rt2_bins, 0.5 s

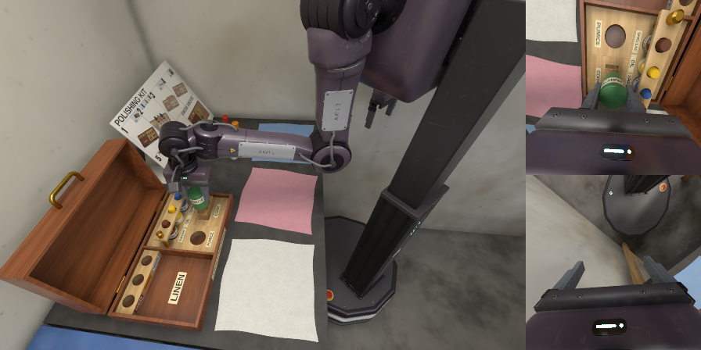R 153 -189 933, 0 0 -100, 0 100 0, 110. L 249 508 938, 0 0 -100, 67 74 0, 43. Base. Camera -237 602 1508, 56 -37 -74, -60 -80 -5

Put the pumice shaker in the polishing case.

0 128 128 128 128 128 128 0 81 167 117 128 128 128 178 128 128 128
